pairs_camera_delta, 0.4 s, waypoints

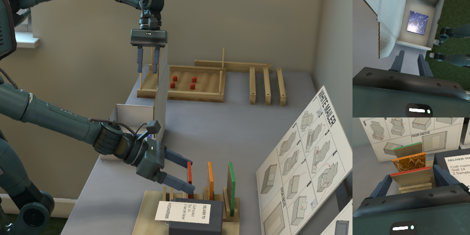R 26 136 1379, 88 43 21, 2 40 -92, 110. L -90 -150 1830, -6 100 -1, -99 -6 8, 36. Base. Camera 1575, 2 -92 -40

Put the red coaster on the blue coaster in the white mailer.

R: position x=+1 y=+1 z=+0 rotation rx=+0.0 ry=+0.1 rz=+0.0 grip=-3 | L: position x=+0 y=+0 z=+0 | base forward=+0 left=+0 turn_left=+0.0
